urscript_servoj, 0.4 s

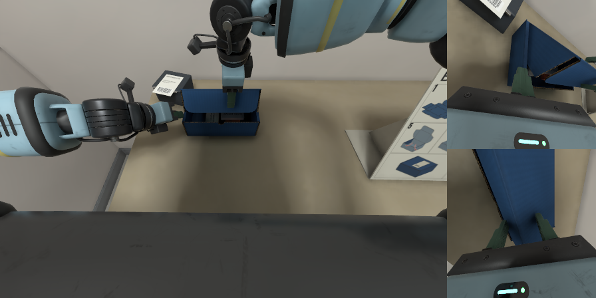R joints 141 12 -106 86 -81 76 -19, 563 -16 150, 20 0 -98, 98 1 20, 57. L joints 119 56 -102 128 -144 48 99, 539 149 87, 66 -39 -64, -9 -89 45, 0. Torso joints 342. Base. Head 1 60. Camera 201 1 446, 51 1 -86, 1 -100 0
servoj([2.4588, 0.2059, -1.8505, 1.5031, -1.4206, 1.3317, -0.3243]) # right
rq_move(122) # right
servoj([2.0753, 0.9727, -1.7733, 2.2302, -2.5055, 0.8377, 1.7218]) # left
rq_move(255) # left
set_torso([0.342])
set_base([0.000, 0.000, 0.0000])
set_head([0.0117, 1.0404])

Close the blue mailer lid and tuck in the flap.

servoj([2.4607, 0.2190, -1.9136, 1.6323, -1.5929, 1.2349, -0.1705]) # right
servoj([2.0739, 0.9669, -1.7797, 2.2249, -2.4962, 0.8406, 1.7169]) # left
rq_move(247) # left
